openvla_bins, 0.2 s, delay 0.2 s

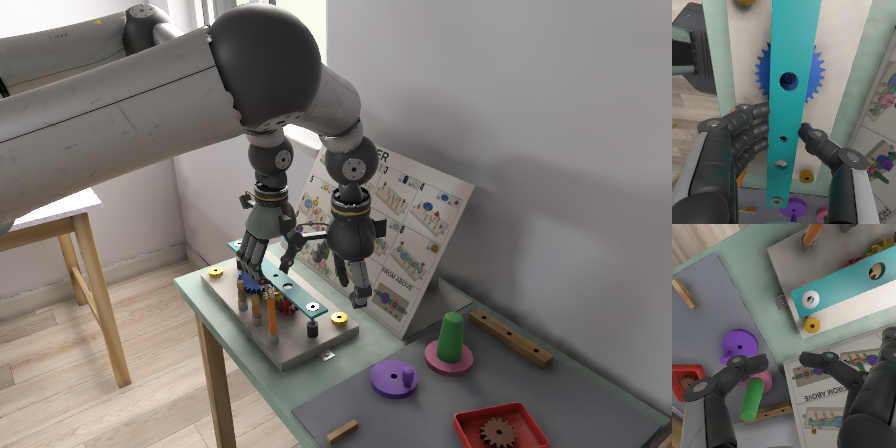R 22 113 848, 0 88 48, -31 -46 83, 32, tips 0 -26 129, 23 102 129, 0 24 131, -23 102 130. L -121 90 980, -4 89 45, 80 -24 56, 30, tips 0 24 145, 23 -23 146, 0 -23 146, -23 -23 146. Base. Camera 1422, -1 -88 -47

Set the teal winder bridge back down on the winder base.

128 128 127 128 128 128 64 128 128 128 128 128 128 128 128 128 128 128 128 128 128 128 128 128 128 31 128 128 128 128 128 128 128 128 128 128 128 128 128 128 128
